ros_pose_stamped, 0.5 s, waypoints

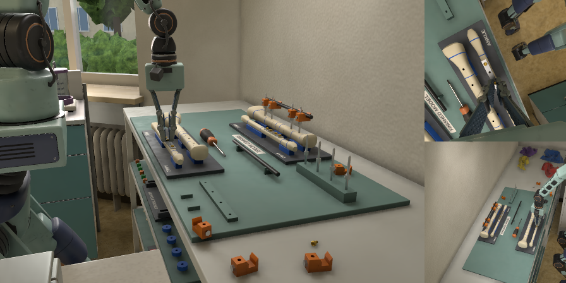R 347 120 78, 0 0 -100, -98 19 0, 7. Base. Camera 130 -842 357, 32 90 -29, 94 -34 0
pose: {position: {x: 0.3474, y: 0.1204, z: 0.0780}, orientation: {x: -0.635, y: 0.772, z: -0.001, w: 0.002}}
gripper: {position: 0.0074}
base: {forward: 0.0000, left: 0.0000, turn_left: 0.000}

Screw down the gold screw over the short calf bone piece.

pose: {position: {x: 0.3469, y: 0.1206, z: 0.0780}, orientation: {x: -0.636, y: 0.772, z: -0.001, w: 0.001}}
gripper: {position: 0.0224}
base: {forward: -0.0001, left: 0.0001, turn_left: 0.000}
